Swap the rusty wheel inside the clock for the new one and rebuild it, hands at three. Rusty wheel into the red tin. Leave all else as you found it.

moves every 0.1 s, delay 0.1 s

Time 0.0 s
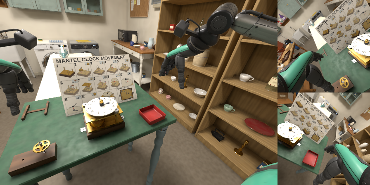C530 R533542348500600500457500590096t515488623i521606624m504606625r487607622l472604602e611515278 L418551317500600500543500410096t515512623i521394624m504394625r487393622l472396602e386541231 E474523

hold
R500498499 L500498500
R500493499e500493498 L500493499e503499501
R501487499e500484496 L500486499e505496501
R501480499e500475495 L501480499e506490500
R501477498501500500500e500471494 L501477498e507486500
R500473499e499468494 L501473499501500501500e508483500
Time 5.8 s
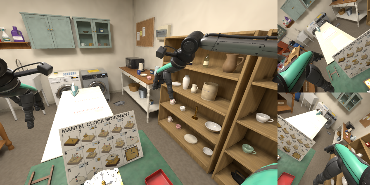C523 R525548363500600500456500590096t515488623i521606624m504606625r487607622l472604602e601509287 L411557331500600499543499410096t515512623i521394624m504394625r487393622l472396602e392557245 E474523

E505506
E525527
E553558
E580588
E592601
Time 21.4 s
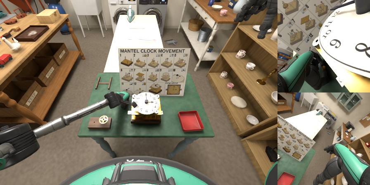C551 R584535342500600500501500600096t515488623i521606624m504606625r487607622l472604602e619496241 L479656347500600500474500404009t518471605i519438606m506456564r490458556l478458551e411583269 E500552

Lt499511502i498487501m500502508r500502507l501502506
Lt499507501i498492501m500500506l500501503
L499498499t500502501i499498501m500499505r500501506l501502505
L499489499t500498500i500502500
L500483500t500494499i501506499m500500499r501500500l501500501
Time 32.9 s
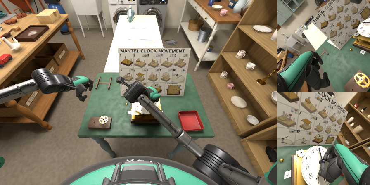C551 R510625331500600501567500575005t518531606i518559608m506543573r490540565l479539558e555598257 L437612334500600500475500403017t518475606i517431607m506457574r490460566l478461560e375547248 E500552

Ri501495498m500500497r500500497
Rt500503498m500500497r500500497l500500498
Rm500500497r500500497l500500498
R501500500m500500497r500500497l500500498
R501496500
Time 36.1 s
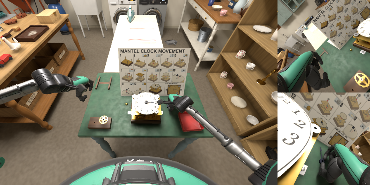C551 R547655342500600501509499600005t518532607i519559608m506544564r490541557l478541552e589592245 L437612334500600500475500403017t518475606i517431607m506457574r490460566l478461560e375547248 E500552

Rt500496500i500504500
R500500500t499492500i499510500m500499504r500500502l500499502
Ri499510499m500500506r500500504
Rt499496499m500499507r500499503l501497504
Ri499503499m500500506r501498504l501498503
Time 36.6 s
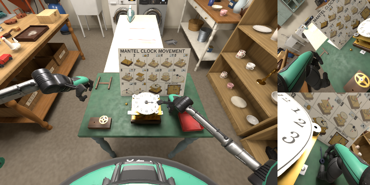C551 R547655342500600501509499600019t517523607i518569608m506544569r490541560l478540554e589592245 L437612334500600500475500403017t518475606i517431607m506457574r490460566l478461560e375547248 E500552

R500495500r501498503l501499503
R500486500r500499503
R501481500m500500501l500500502
R501482499r500500502l500500502
R500488499r500501501
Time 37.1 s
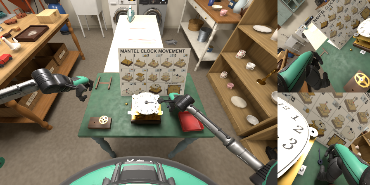C551 R547650342500600501509499600019t517523606i517571607m506543574r490539564l479539558e591591245 L437612334500600500475500403017t518475606i517431607m506457574r490460566l478461560e375547248 E500552

R500494500r500501501
Rr500501501
Rl500500501
hold
R501497499500499500500 L502500500
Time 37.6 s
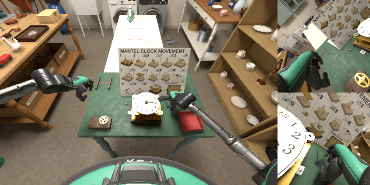C551 R547648342500600501509499600019t517523606i517571607m506543574r490540566l478539560e591591245 L437612334500600500475500403017t518475606i517431607m506457574r490460566l478461560e375547248 E500552

R505483496500494500500e516490500 L514500500
R511467493500489500500e529481499 L530500499
R516453490500484500500e539471497 L547500498
R519445488500480500500 L558501498500499500500
R520442488500479500500 L563500499
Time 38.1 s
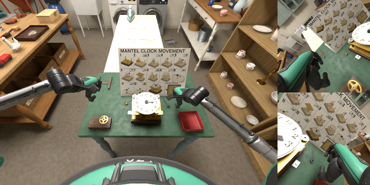C551 R553631338500600501489499599019t517523606i517571607m506543574r490540566l478539560e605580244 L454612334500600500475500403017t518475606i517431607m506457574r490460566l478461560e381557256 E500552

R518445488499480500500 L564501499500498500500
R513457490499485500500 L563501498
R508470494499489500500 L563501498e545527532
R504485497 L563500498501499500500e548522531
R502494499 L563501498e551519529
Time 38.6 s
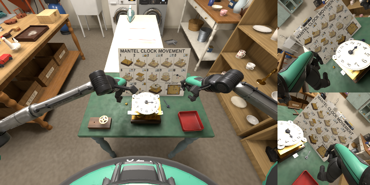C551 R559612335500600501466499594019t517523606i517571607m506543574r490540566l478539560e617565243 L486613333500600500477500403017t518475606i517431607m506457574r490460566l478461560e403573273 E500552

L561501498500499500500e552516524
L555501499500499500500e549512519
L538505499e534507511
L520511499
L507509499
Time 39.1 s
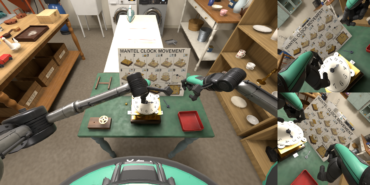C551 R559612334500600500466500594019t517523606i517571607m506543574r490540566l478539560e617565242 L509615332500600499478499402017t518475606i517431607m506457574r490460566l478461560e422579281 E500552

L501504499
hold
hold
hold
hold
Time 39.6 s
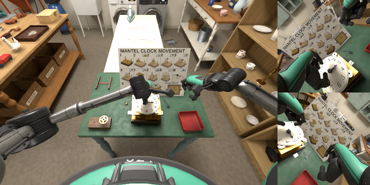C551 R559612334500600500466500594019t517523606i517571607m506543574r490540566l478539560e617565242 L509616332500600500478500402017t518475606i517431607m506457574r490460566l478461560e423579280 E500552

R500499500
hold
hold
hold
L500509500
L499517500500501500500
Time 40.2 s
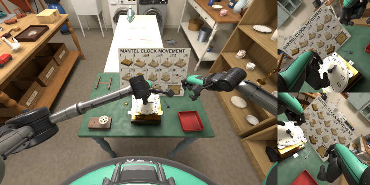C551 R559612334500600500466500594019t517523606i517571607m506543574r490540566l478539560e617565242 L509618332500600499478499402017t518475606i517431607m506457574r490460566l478461560e423579280 E500552

L499518500
L499514500500501500500
L500511500
L500510500
L500510500
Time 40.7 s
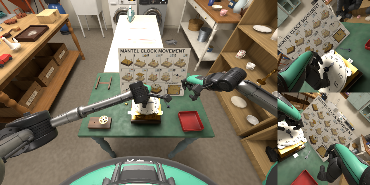C551 R559612334500600500466500594019t517523606i517571607m506543574r490540566l478539560e617565242 L509624332500600499477499403017t518475606i517431607m506457574r490460566l478461560e423581278 E500552

L500509499
L500506499
hold
hold
Lt500497500i500502500
Lt500495500i500505500
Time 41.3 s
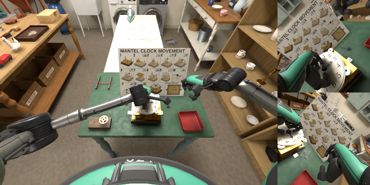C551 R559612334500600500466500594019t517523606i517571607m506543574r490540566l478539560e617565243 L509627332500600500477500403016t518475606i517431607m506457574r490460566l478461560e423582277 E500552

hold
Li501505500
Li501505500
Lt500499500i501505500
Lt500498500i500505500
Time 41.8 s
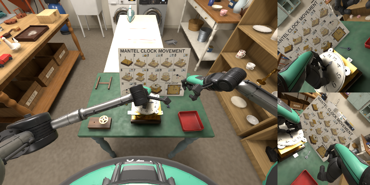C551 R559612334500600500466500594019t517523606i517571607m506543574r490540566l478539560e617565243 L509627332500600500477500403008t518470606i518439608m506457574r490460566l478461560e423582277 E500552

Lt500497500i500505500
Lt500499500i500501500
Lt500498499i500502499m500500499r500500499l501500499
Lt501497498i501503498m500500497r500500497l501500497
hold
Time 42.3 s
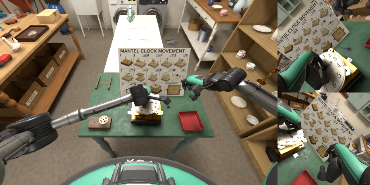C551 R559612334500600500466500594019t517523606i517571607m506543574r490540566l478539560e617565243 L509627332500600500477500403005t518468606i518440608m506457573r490460565l479461559e423582277 E500552

Lt500496499i501505498m500500497r500500497
Lm500500497r500500497l501500497
Lt499497499m500500497
Lm500500497r500500497
L500498500m500500497r500499497l500499498
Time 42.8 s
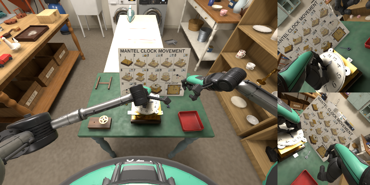C551 R559612334500600500466500594019t517523606i517571607m506543574r490540566l478539560e617565243 L509627332500600500477500403004t518468607i518440608m507457569r490460561l479461555e423582277 E500552

L500494500
L500490500m500500497
L500489500
L500489500m500499498r499499499l500499499
L500489500
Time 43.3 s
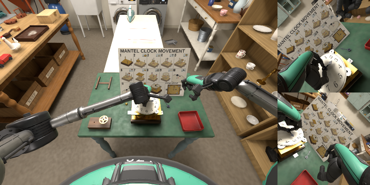C551 R559612334500600500466500594019t517523606i517571607m506543574r490540566l478539560e617565242 L509623332500600500477500403004t518468607i518440608m507456565r490459559l479460553e423581278 E500552

L497486498500499500500
L493481494500498500500e493494503
L482484484500495500500
L468496470500490500500
L457509460500487500500
